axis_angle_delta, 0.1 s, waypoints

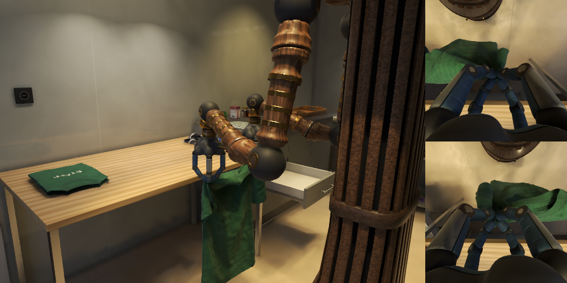R 468 -108 906, 0 0 -100, 70 72 0, 12, tips 0 -16 174, 11 0 172, -1 15 173, -13 0 172. L 464 207 890, 0 1 -100, -71 70 0, 7, tips 0 14 174, 12 1 173, 0 -13 173, -13 0 173. Base. Camera -372 1056 1319, 68 -70 -22, -72 -69 0

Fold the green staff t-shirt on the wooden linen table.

right position: 0.0 0.0 -0.4; rotation: 0.96 -0.27 0.07 0.3; gripper: 0.0; thumb: 0.0 2.1 -1.4; index: -2.8 0.0 -2.2; middle: 0.1 -2.9 -2.2; ring: 2.8 0.0 -2.1
left position: 0.0 0.1 -0.4; rotation: 0.91 -0.36 0.21 0.2; gripper: 0.0; thumb: 0.0 -2.1 -1.5; index: -3.0 -0.1 -2.5; middle: 0.0 3.1 -2.5; ring: 3.2 0.0 -2.5
base: 0.0 0.0 0.0
